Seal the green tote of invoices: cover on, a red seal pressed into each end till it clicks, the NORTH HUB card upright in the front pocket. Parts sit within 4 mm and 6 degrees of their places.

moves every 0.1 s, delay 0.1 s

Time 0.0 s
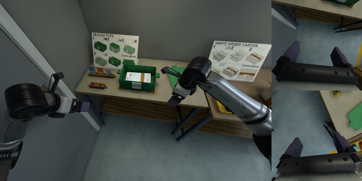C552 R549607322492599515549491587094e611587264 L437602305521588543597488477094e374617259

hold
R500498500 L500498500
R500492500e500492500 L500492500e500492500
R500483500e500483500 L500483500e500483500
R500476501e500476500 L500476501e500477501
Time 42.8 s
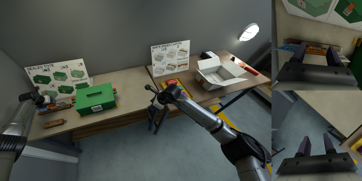C552 R523643332461591517540500592040e597608265 L334675354489593535596500529062e374612267

hold
hold
L500500500500500500460
L500500500500500500490
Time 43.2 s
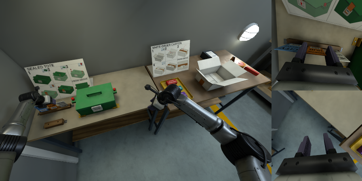C552 R523643332461591517540500592040e597608265 L334675354489593535596500530055e374612267

L500500500500500500490
L500500500500500500490
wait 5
L500492500
L500483500
L501473499
L504467498
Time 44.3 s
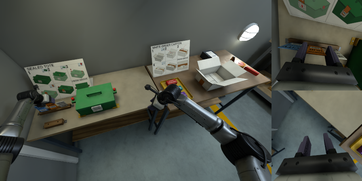C552 R523643332461591517540500592040e597608265 L334670354489593535596500530055e372611266

L516463495e482497477
L529463491e480497472
L541469487501500500500e480497472
L546474487
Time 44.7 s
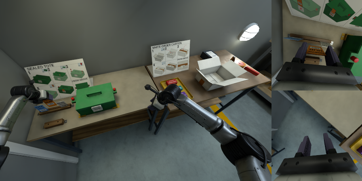C552 R523643332461591517540500592040e597608265 L342655352488593535595501530055e364609257

L550479488
L552482489501501499500
L553485490
L553488491501500500500
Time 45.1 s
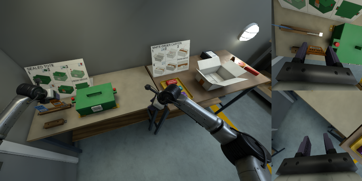C552 R523643332461591517540500592040e597608265 L363647347488592537596500529055e359608249

L555490493
L556492495
L555493496
L555494498501500500500e519518516
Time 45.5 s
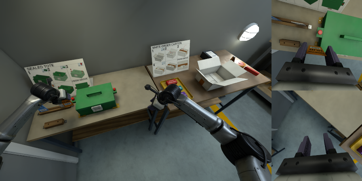C552 R523643332461591517540500592040e597608265 L385642344488592538595500530055e361610250

L556496500
L556499501501501500500
L555502503501501500500
L552506504
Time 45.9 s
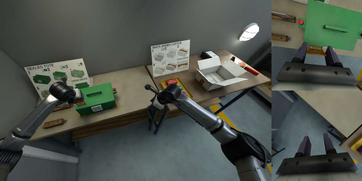C552 R523642332461591517540500592040e597608265 L408641344488591539596500529055e370617257

L544510505
L533513505
L518514504501500500500
L507512502
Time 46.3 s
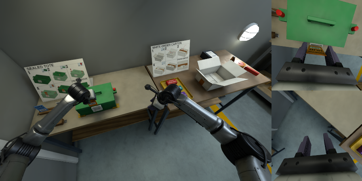C552 R523642332461591517540500592040e597608265 L424645346488591539596500529055e381623265

L501508500
hold
hold
hold
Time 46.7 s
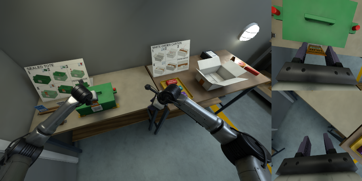C552 R523642332461591517540500592040e597608265 L425648346488591540596500529055e382625265

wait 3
L500501500
L500503500
L500505500500499500500
L500505501
L500505501
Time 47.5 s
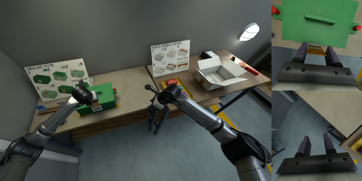C552 R523642332461591517540500592040e597608265 L425649346488591540595500530055e382625264

L500505500
L500506500
L501506500
L501506500
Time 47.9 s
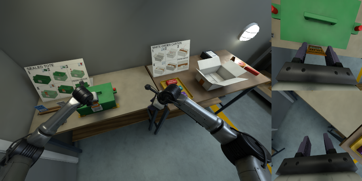C552 R523642332461591517540500592040e597608265 L425651346487591540595500530055e383626264

L500506500
L499506500
L500506500
L500506500
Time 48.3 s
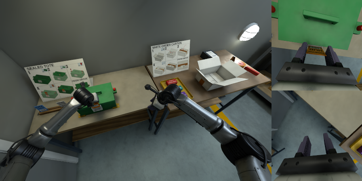C552 R523642332461591517540500592040e597608265 L425654346488591540595500530055e383627263

L500506500
L500506500
L500506500
L500506500
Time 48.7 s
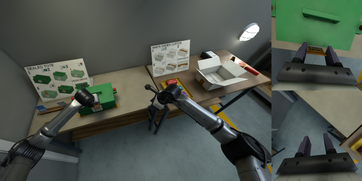C552 R523642332461591517540500592040e597608265 L425656346488591540595500530055e383627263

L500506500
L500506499
L500506499
L500506500
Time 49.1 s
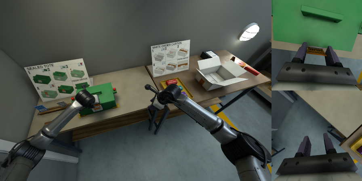C552 R523642332461591517540500592040e597608265 L425659346488591540595500530055e383628262

L500506500
L500506500
L500506500
L500506500
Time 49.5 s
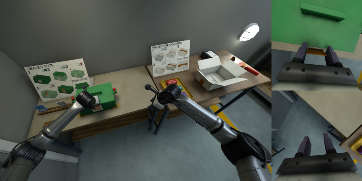C552 R523642332461591517540500592040e597608265 L425661346488591540595500530055e384629262

L500505500
L500504500
hold
hold
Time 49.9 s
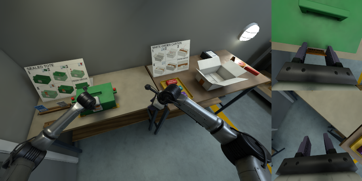C552 R523642332461591517540500592040e597608265 L425663346488591540595500530055e384629261

L500501500500500500519
hold
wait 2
L500500500
hold
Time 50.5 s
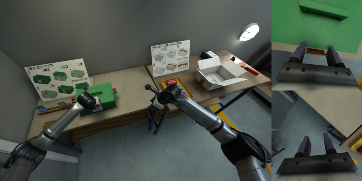C552 R523642332461591517540500592040e597608265 L425663346488591540595500530068e384630261

hold
hold
L500491500500500500506
L500482500
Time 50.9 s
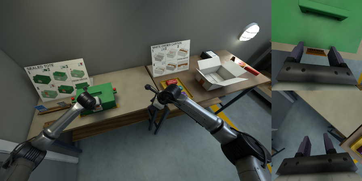C552 R523642332461591517540500592040e597608265 L425663346488591540595500530074e384629261

L496469499
L491463496
L479465491499499500500
L467474486
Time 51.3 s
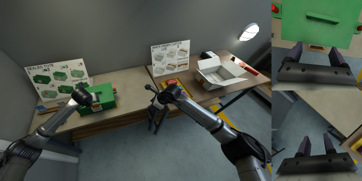C552 R523642332461591517540500592040e597608265 L423650345488591540595500530080e381626263

L457484481498499500500e469485477
L453490479
L456493480499499499500
L462494484
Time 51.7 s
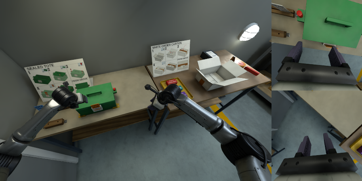C552 R523642332461591517540500592040e597608265 L405644337487591538595500531080e369619254

L473496489499499500500
L484497493
hold
L498500499
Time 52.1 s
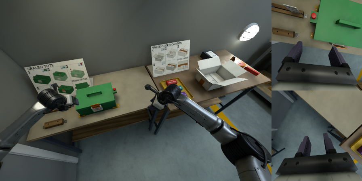C552 R523642332461591517540500592040e597608265 L396642333487592538595500532080e360612247

hold
hold
hold
hold
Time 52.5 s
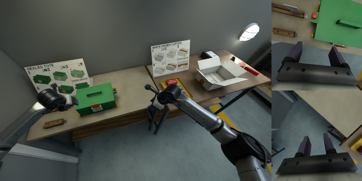C552 R523642332461591517540500592040e597608265 L395642333487592537595500532080e360612246

hold
hold
hold
hold
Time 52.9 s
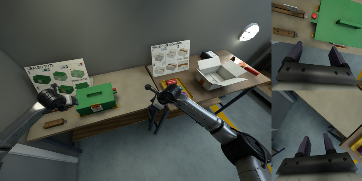C552 R523642332461591517540500592040e597608265 L395642333487592537595500532080e360612246

done
